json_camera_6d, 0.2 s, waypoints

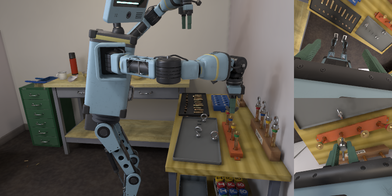R 388 52 999, 6 94 32, 24 -33 91, 21. L 239 -431 1324, 7 95 32, 10 31 -95, 110. Base. Camera 558, -6 -95 -31
{"right": {"position": [0.388, 0.052, 0.999], "rotation": [-0.969, -0.026, 0.246, 0.241, -0.327, 0.914], "gripper": 0.021}, "left": {"position": [0.239, -0.431, 1.324], "rotation": [0.992, -0.095, 0.078, 0.104, 0.310, -0.945], "gripper": 0.110}, "base": [0.000, 0.000, 0.000]}

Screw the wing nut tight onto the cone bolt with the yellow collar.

{"right": {"position": [0.396, 0.064, 0.990], "rotation": [-0.970, -0.018, 0.243, 0.236, -0.321, 0.917], "gripper": 0.000}, "left": {"position": [0.239, -0.431, 1.324], "rotation": [0.992, -0.094, 0.078, 0.104, 0.310, -0.945], "gripper": 0.110}, "base": [0.000, 0.000, 0.000]}
